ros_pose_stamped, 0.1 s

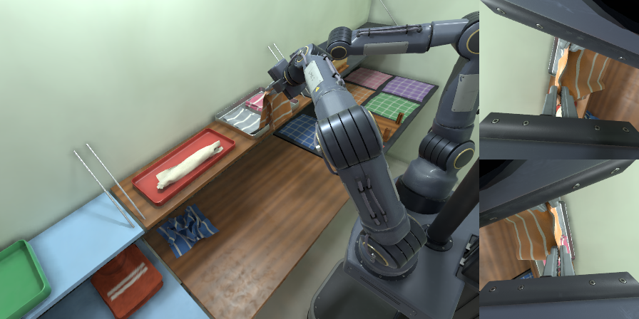R 570 -49 558, 74 12 -66, 67 -13 73, 3. L 569 33 558, 75 -11 -66, -67 -13 -73, 7. Base. Camera 50 659 1013, 55 -48 -69, -72 -69 -10
right_pose: {position: {x: 0.5701, y: -0.0490, z: 0.5584}, orientation: {x: 0.666, y: 0.621, z: 0.345, w: 0.228}}
right_gripper: {position: 0.0031}
left_pose: {position: {x: 0.5690, y: 0.0331, z: 0.5584}, orientation: {x: -0.670, y: 0.616, z: -0.343, w: 0.233}}
left_gripper: {position: 0.0073}
base: {forward: 0.0000, left: 0.0000, turn_left: 0.000}

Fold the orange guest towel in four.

right_pose: {position: {x: 0.5701, y: -0.0491, z: 0.5585}, orientation: {x: 0.666, y: 0.621, z: 0.345, w: 0.228}}
right_gripper: {position: 0.0007}
left_gripper: {position: 0.0048}
base: {forward: 0.0000, left: 0.0002, turn_left: 0.000}
